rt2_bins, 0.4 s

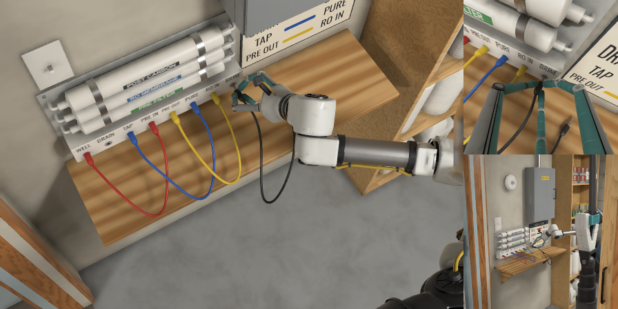R 695 -218 880, 73 16 -66, 6 -98 -17, 13, tips 0 -14 199, 10 5 199, -11 8 199. Base. Camera 61 162 2092, 37 -21 -90, -49 -87 0

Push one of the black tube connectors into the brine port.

0 121 129 127 128 89 118 228 128 125 129 130 129 128 125 131 129 128 128 128
